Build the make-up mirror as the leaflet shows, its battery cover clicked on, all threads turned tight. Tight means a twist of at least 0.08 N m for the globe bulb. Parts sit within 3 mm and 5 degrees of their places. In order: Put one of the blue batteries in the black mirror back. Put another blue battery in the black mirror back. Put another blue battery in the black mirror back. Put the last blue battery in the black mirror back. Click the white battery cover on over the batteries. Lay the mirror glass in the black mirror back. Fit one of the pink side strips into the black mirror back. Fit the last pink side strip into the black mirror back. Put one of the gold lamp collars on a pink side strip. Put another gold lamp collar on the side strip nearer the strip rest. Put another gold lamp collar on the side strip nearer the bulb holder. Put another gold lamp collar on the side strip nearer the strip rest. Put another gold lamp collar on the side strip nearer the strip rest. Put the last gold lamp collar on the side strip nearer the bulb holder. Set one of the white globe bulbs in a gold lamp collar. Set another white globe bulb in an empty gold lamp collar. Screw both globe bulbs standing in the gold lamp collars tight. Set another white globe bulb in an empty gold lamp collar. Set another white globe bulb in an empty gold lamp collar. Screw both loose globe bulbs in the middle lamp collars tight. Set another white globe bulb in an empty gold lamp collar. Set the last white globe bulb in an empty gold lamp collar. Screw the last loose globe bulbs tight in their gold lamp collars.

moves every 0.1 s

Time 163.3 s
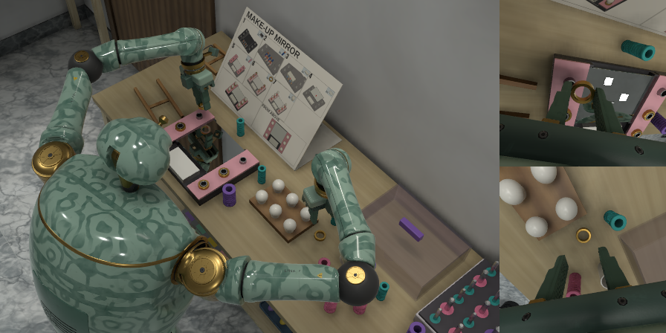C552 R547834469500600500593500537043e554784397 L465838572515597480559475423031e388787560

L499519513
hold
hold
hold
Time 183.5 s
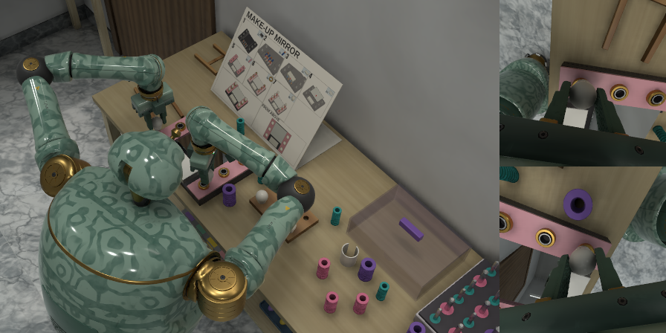C552 R471837505500600500469500405034e527802464 L432837552500600501583500555034e360777543

R493503501500500502500 L504503493499500499500
R488506503500500503500 L507506487
R490508502 L506508489499500499500
R496507500 L502507496
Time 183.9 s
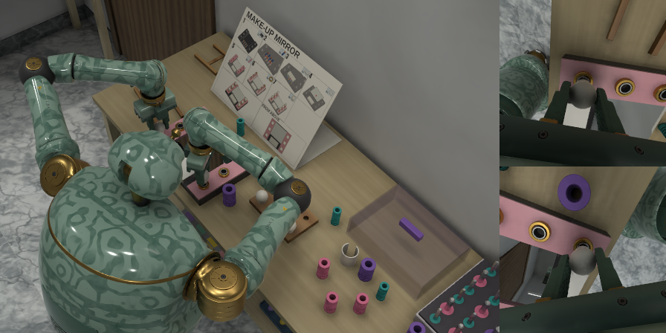C552 R468840506497600500469499405034e525805465 L434840549501600499583500555034e361778544

R499507499 L500506499
R500506499 L500506499
R500503500
R500502500
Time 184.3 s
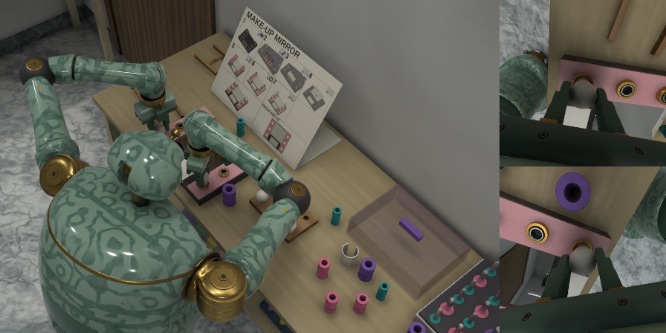C552 R467841506497600500469499405034e525807465 L434841549501600499583500555034e361779544

hold
hold
R500501500500525499500 L500501499500525500500
R500501500499550497500 L499500499501549500500
R500501500499561498500 L499500499501561500500
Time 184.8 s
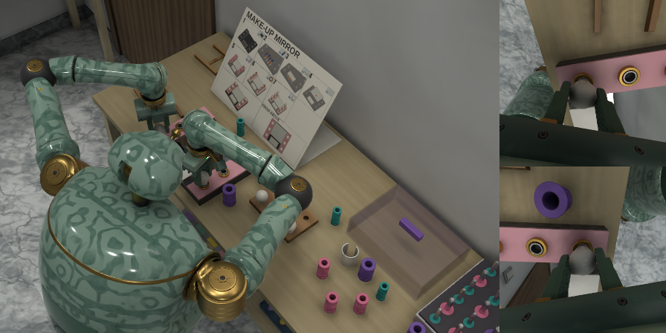C552 R467842506499600499432499427034e526802465 L434841549500600500599500515034e361780545

R500501500500563499500e503474499 L499500499500563500500
R501500500501564499500 L499500499500564499500
R501500500500563499500 L499500499500563499500
R501501500500563499500 L499500499500564500500
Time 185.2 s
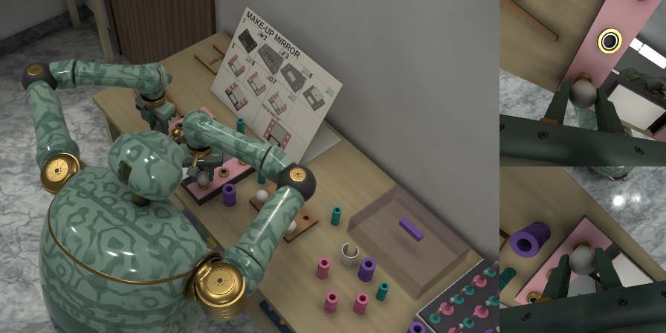C552 R467842506499600500400499497034e527791464 L434841549501600500581499441034e361785545

R501501500500563499500 L499500500500564500500
R501501500500564499500 L499500500500564500500
R501501500500564499500 L499500500500563500500
R501501500500563499500 L499500500500563500500e501507501
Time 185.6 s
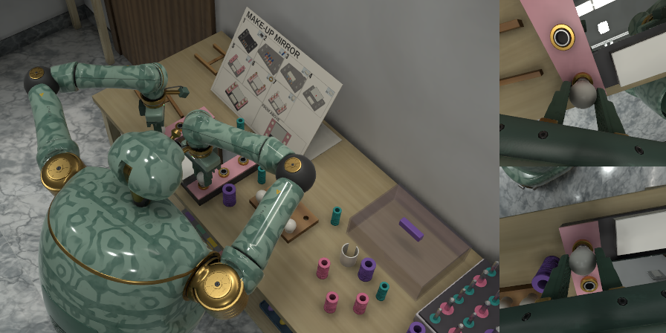C552 R467842506499600500435499576034e525779463 L434841549500600500504500400034e361789546

R501501500500563499500 L499500500500563500500
R501501500500563499500 L499500500500563500500
R501501500500564499500 L499500500500563499500
R502501500500563499500 L499500500500562499500
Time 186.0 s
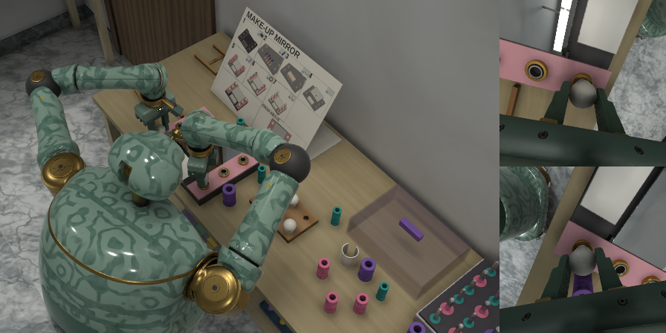C552 R467842506499600500530500595034e521768462 L434842549501600500417500444034e361792546

R502501500500564500500 L499500500500563500500
R502501499500563499500 L499500500500562500500
R502501500500564499500 L500500500500563499500
R502501500500563499500e484481496 L500500500500563499500e500507500
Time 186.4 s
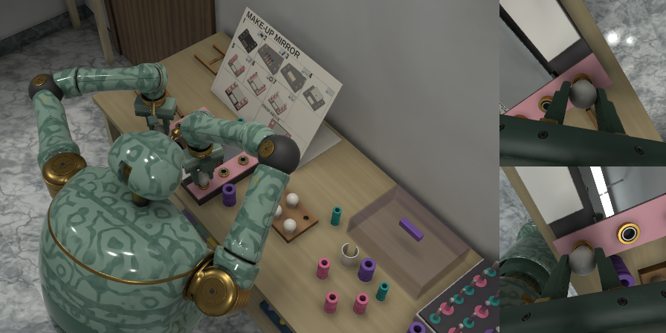C552 R467842506499600500593501537034e515758460 L434842549500600499404501529034e362797547

R502501500500563499500e492491498 L500500500501563499500
R502501500500563499500e498497499 L500500500501563499500
R502501500500559499500e497498500 L499500500500558500500
R502500500500538499500 L499500500500537500500
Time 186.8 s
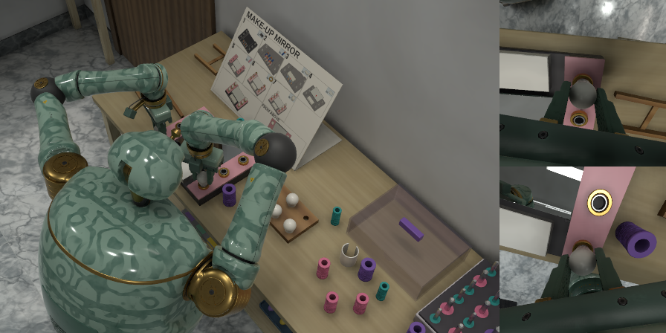C552 R467842506499600500589501455034e513755459 L434842549500600500458500591034e362800547

R502500500500516499500 L500500500500515500500
hold
hold
R502500500500524499500e504504501 L499500500500524500500
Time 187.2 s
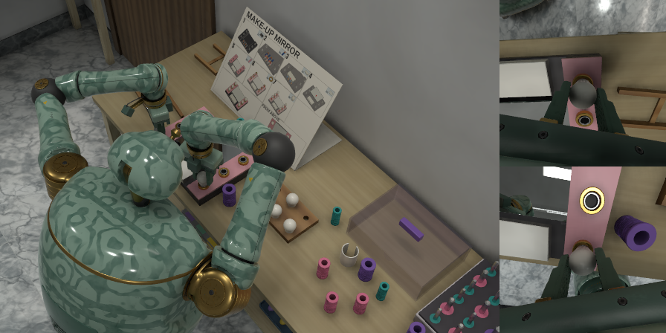C552 R467842506499600500585501447034e512755459 L434842549500600500466500594034e362801547

R502501499500545499500e501502501 L499500500500545500500
R502500499500537499500 L500500500500537500500
R502500499500515499500 L500500500500515500500
hold
